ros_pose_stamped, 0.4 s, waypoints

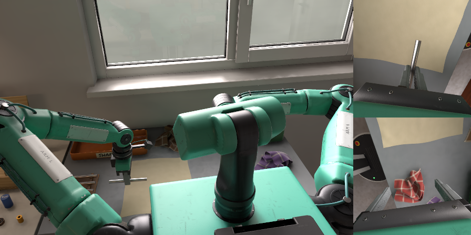R 457 -99 152, -1 0 -100, 100 -7 -1, 110. L 501 246 70, 1 1 -100, -100 8 -1, 11. Base. Camera -327 146 829, 85 -10 -52, -14 -99 -4
right_pose: {position: {x: 0.4574, y: -0.0990, z: 0.1520}, orientation: {x: -0.731, y: -0.683, z: 0.003, w: 0.002}}
right_gripper: {position: 0.1100}
left_pose: {position: {x: 0.5005, y: 0.2456, z: 0.0703}, orientation: {x: -0.679, y: 0.734, z: -0.001, w: 0.006}}
left_gripper: {position: 0.0112}
base: {forward: 0.0000, left: 0.0000, turn_left: 0.000}

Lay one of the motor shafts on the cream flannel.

right_pose: {position: {x: 0.4574, y: -0.0989, z: 0.1518}, orientation: {x: -0.731, y: -0.683, z: 0.003, w: 0.002}}
left_pose: {position: {x: 0.5198, y: 0.1797, z: 0.0620}, orientation: {x: -0.679, y: 0.734, z: -0.005, w: 0.005}}
left_gripper: {position: 0.0000}
